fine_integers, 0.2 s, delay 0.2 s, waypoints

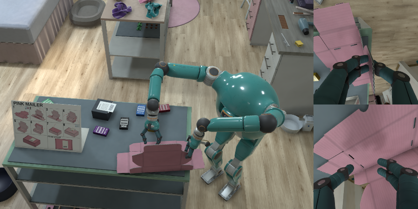R 631 -184 944, 37 34 -87, -47 87 14, 50, tips 0 -34 145, 12 33 147, -12 33 147. L 564 46 1014, 30 -10 -95, 75 64 16, 0, tips 0 15 143, 12 0 144, -12 2 144. Base. Camera 1340 680 2467, -45 -52 -73, -76 65 0
63115,-18385,94430,-6030,25962,3527,5015,0,-3448,14528,1151,3276,14663,-1152,3277,14663,56409,4562,101425,12186,25480,480,0,0,1497,14318,1152,-38,14445,-1151,192,14357,0,0,0

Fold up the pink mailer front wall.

60437,-12493,94118,-3942,27552,2297,5024,0,-3467,14523,1151,3306,14668,-1151,3306,14668,57407,9061,101380,14942,24058,6,0,0,-902,13019,1152,1864,13245,-1152,1594,13456,-84,-23,1
